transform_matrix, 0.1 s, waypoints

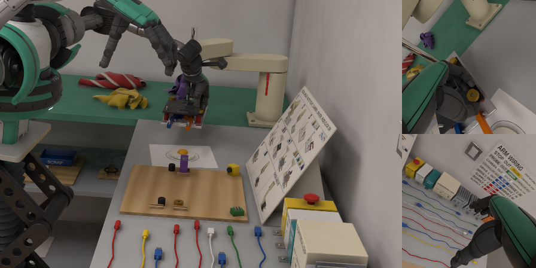R 393 -472 456, 0 0 -100, 100 0 0, 96, tips 15 -12 123, 21 106 124, 4 106 125, -13 107 122, -28 104 102. L 467 425 134, 1 -1 -100, -22 -98 1, 32, tips 15 -23 124, 24 -70 126, 6 -71 126, -10 -40 65, -21 -39 58. Base. Camera 566 -1638 713, -4 95 -31, 99 7 8
right matrix: 0.001 1.000 0.004 0.393 1.000 -0.001 0.000 -0.472 0.000 0.004 -1.000 0.456; gripper: 0.096; thumb: 0.015 -0.012 0.123; index: 0.021 0.106 0.124; middle: 0.004 0.106 0.125; ring: -0.013 0.107 0.122; little: -0.028 0.104 0.102
left matrix: 0.976 -0.218 0.010 0.467 -0.218 -0.976 -0.014 0.425 0.013 0.011 -1.000 0.134; gripper: 0.032; thumb: 0.015 -0.023 0.124; index: 0.024 -0.070 0.126; middle: 0.006 -0.071 0.126; ring: -0.010 -0.040 0.065; little: -0.021 -0.039 0.058
base: 0.000 0.000 0.000

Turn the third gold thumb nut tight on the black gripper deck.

right matrix: 0.000 1.000 0.000 0.393 1.000 0.000 0.000 -0.472 0.000 0.000 -1.000 0.456
left matrix: 0.904 0.427 -0.002 0.467 0.427 -0.904 0.000 0.426 -0.002 -0.001 -1.000 0.135; gripper: 0.025; thumb: 0.015 -0.028 0.124; index: 0.024 -0.064 0.126; middle: 0.006 -0.066 0.126; ring: -0.010 -0.041 0.066; little: -0.021 -0.039 0.059
